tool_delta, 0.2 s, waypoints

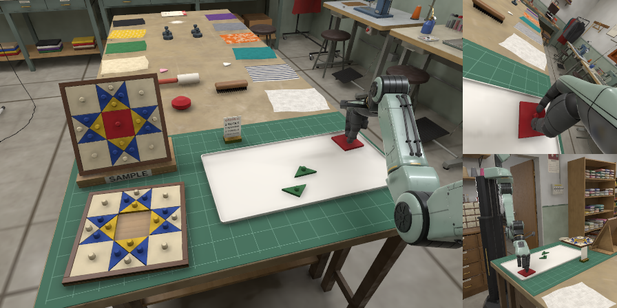R 400 550 782, 0 100 0, 16 0 99, 6, tips 19 39 148, 21 74 150, 8 53 90, -14 49 80. Base. Camera 583, 0 63 78, 100 0 0

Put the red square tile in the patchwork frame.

R500500501500500500495t500504500i500496500m500500500r500500500
